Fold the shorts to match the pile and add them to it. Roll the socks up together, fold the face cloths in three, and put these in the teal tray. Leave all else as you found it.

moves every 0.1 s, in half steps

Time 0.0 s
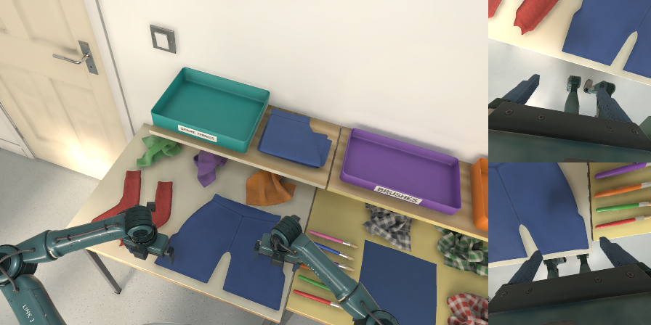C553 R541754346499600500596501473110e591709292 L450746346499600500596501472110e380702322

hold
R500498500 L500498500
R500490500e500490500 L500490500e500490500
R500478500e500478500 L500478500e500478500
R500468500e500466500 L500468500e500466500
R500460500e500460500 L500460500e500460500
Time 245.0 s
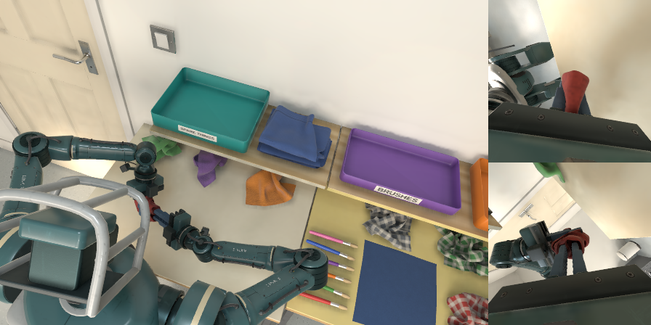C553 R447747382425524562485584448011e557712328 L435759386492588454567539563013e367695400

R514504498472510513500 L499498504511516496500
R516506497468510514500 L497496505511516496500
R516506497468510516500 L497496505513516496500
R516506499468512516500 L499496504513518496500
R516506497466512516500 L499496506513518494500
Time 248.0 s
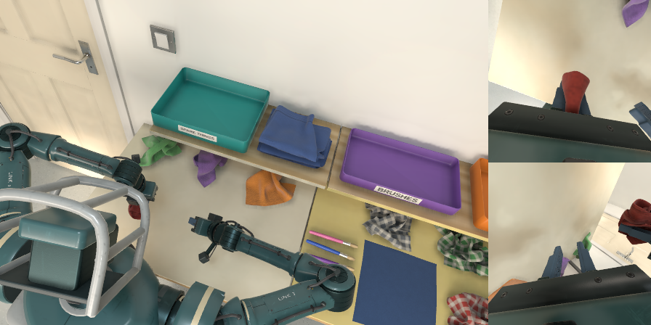C553 R478758380446565553420440494029e567698312 L435751394501598518599502485013e361684397

hold
R500500500
hold
L500500500500502500500
R508502501492510503500 L502498502502508500500
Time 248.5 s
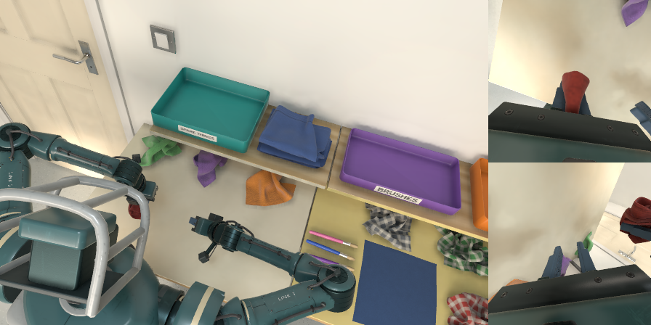C553 R478758380447566553421439496029e567698312 L435750394500598518599503484013e362683397

R516506501483522509503 L502494502502516500500
R520508500478528512500 L502492502504522501500
R523508502478528512500 L502492502504524501500
R523506502478528512500 L502492502504522501500
R523508502478528512500 L502492502504522501500e499488496
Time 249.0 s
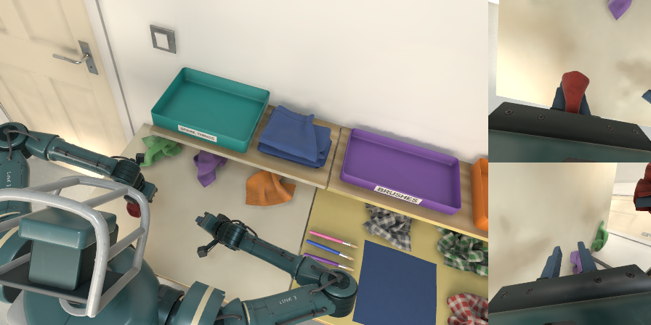C553 R484760381453571553431433528032e567699310 L436748395503598521594504466013e361683397

R522508500478528512500 L504494501504522501500
R523508502478530512503 L504494501505522503500
R523508502480532512500 L503492504504522501500
R521508502482532511500 L503492504504522501500
R520506500484532511500 L502492502504522501500
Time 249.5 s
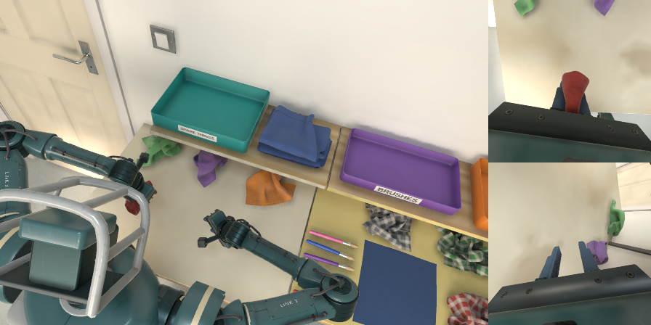C553 R489762381459576552450435557035e568701308 L436747395506597524585507448012e360681396

R520508500484532511500 L504492501505522503500
R520508500484532513500 L502494502502522502500
R521506502482532513504 L502494502502522502500
R520508500482532511500 L502494502504522501500
R521508502484532511504e500498500 L504492501504522501500
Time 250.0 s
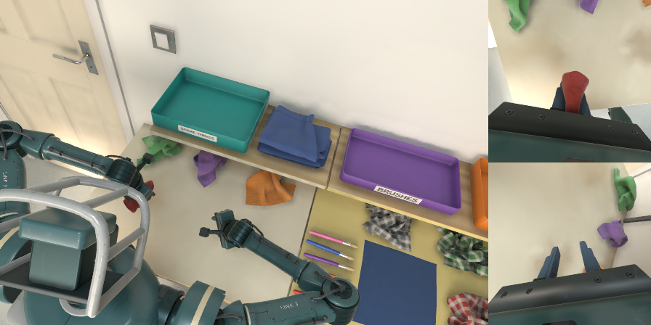C553 R495764381466580550478441578039e568702306 L437745396510596526573511433012e359680396

R521508502486534511500 L504492501504522501500
R518506501486534511500 L502492502505522503500
R514506500488534510500 L502492502505522503500
R514506500488534512503 L504492501504522501500
R512508500490534512500 L505492503504522501500e499492496
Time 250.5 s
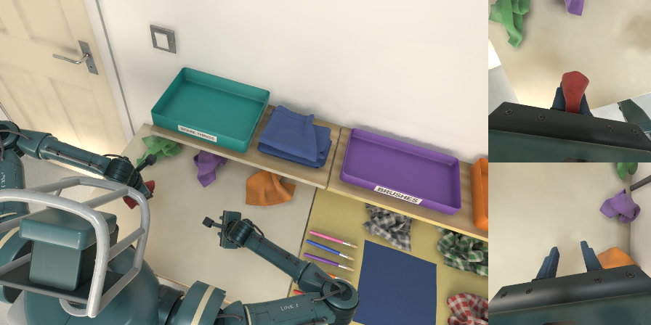C553 R499766381474582550510451586042e568704305 L438743396514595528559515420012e358680395

R514508501490536510500 L505492503505520505500e502490500
R512506500490536510500 L505490503507520507500e508490501
R512506500488536512500 L505490503507520507500e510490500
R512508500488534512500 L503490504507520507500e508488499
R514508500490534512503 L503490504507520507500
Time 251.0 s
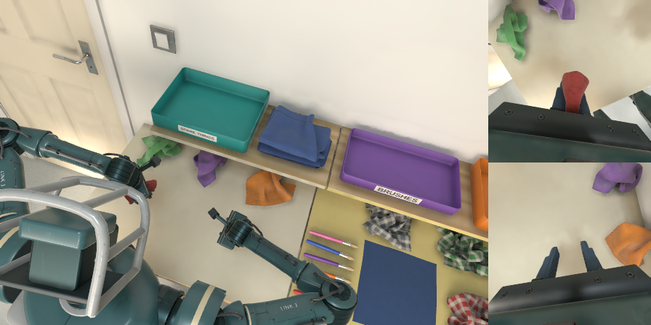C553 R503768381482585549543462582042e568705306 L439740397513594531543523413012e359677395

R514506500492536512500 L505490503508520509500
R514506500494536511504 L505490503508520509500
R513506502496536511500 L505490503507520507500
R513508502495536509505 L505490505507520507500
R512506500496536509500 L505490505507518507500
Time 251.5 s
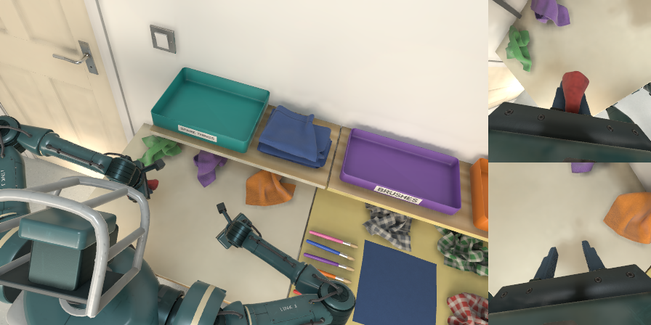C553 R506770381490586549571472564047e567708306 L441737398513593535525531408012e361675395

R514506500496536511500 L507490503508518509500
R514506500496536511500 L505490503510520508500
R514508500496536511503e499502504 L505490503509520506500
R512506500498536511500 L505490503507520507500
R512506500498536511500 L505488503508520509500
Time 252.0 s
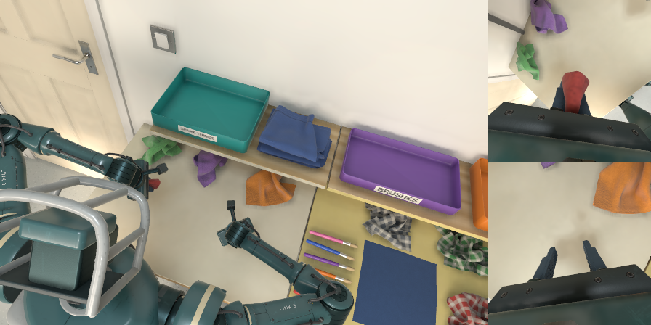C553 R510771381498587549591481537050e567710306 L442735399513591540506539408012e362673395

R514506500500538512500 L505488505508520509500
R514506501502538512500 L507490505507520507500
R514506500502536512500 L507490503507520507500
R512506500502536510503 L505490503507520507500
R514506500502536510500 L505490503508518509500
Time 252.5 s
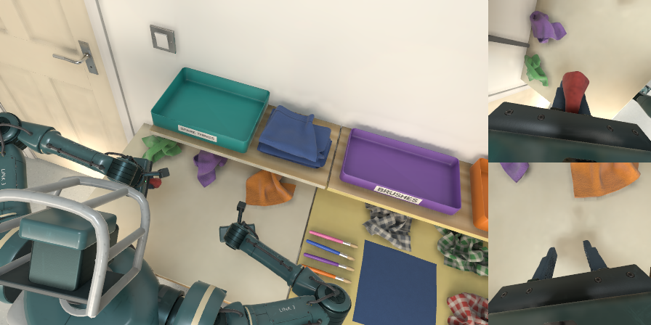C553 R514773381506587549599491504053e566713306 L443732400515589544488545412012e363671395

R513506502504536509503 L505490503508518509500e506486497
R513506502504534509500 L505490503507518507500e503486495
R512506500502530510500 L505492503507518505500
R510504498501526508500 L503492504505514505500
R508504499501520506500 L502494502505510505500
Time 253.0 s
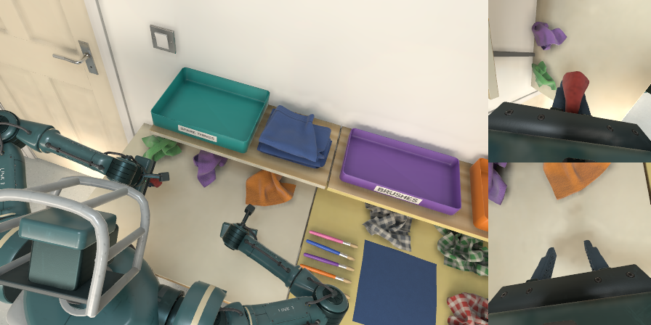C553 R517774381513586548597499476055e566716306 L445730401516587546473549417012e364669394

R504502499501510504500 L502496502503506504500
hold
L500500500
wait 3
R500494500e499490504 L500494500
R500484500e501478504 L500484500e498482498
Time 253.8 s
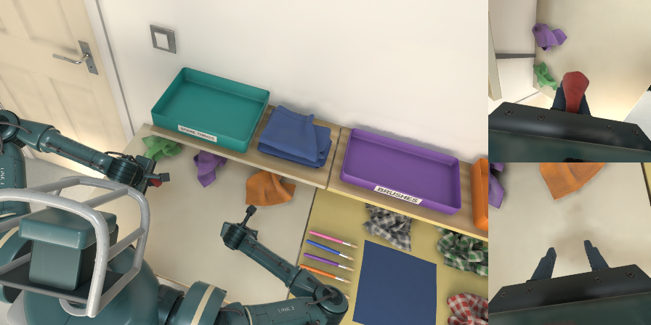C553 R517774381514587548596500473055e566716306 L445729401516587547471549418012e364668394

R500472500e500468502 L500470500e498470498
R500460500e500464500 L500460500e498462498
R500452500e500460500 L500452500e498458498
R500456500e500460502 L500456500e498460500
R500460500e498462502 L500460500e500462500
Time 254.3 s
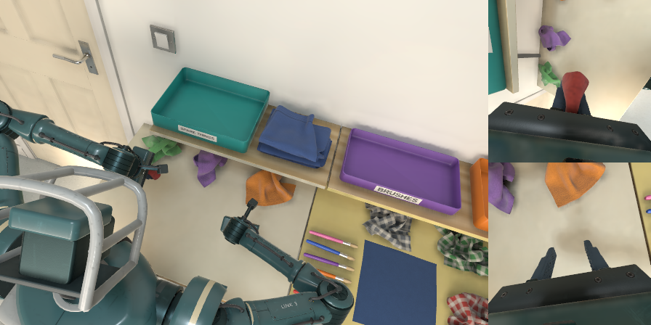C553 R517764381514587548596500473055e566706306 L445718401516587547471550418012e364658393

R498462500e498462502 L500460500e500462500
R498462500e498462500 L500462500e500460500
R500460500e500460500 L500462500e500460500
R500462500e500462500 L500462500e500462500
R500464500e500462500 L500462500e500462500
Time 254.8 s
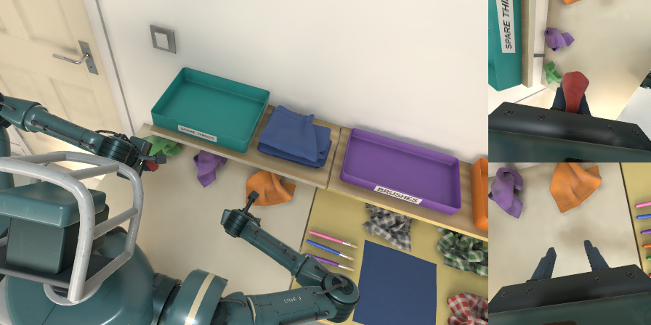C553 R517753381513587548596500473055e566696306 L445708401516587547471550418012e364648393

R500462500e500462500 L500460500e500460500
R500462500e500462500 L500462500e500462500
R500462500500502500500e500462500 L500462500e500462500
R500462500e500460500 L500462500e500460500
R500458500e500458500 L500458500e500458500
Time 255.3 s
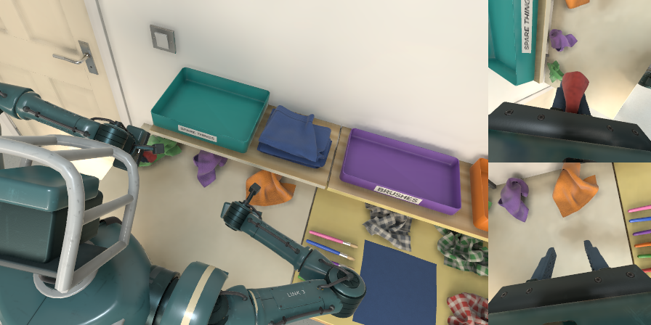C553 R517743381514587548596500472055e566685307 L445698401516587547471550418012e364637393

R500460500e500458500 L500460500e500460500
R500460500e500460500 L500460500e500460500
R500462500e500460498 L500462500e500460500
R500466500e500462498 L500466500e500460502
R500476500e500468500 L500476500e502468502
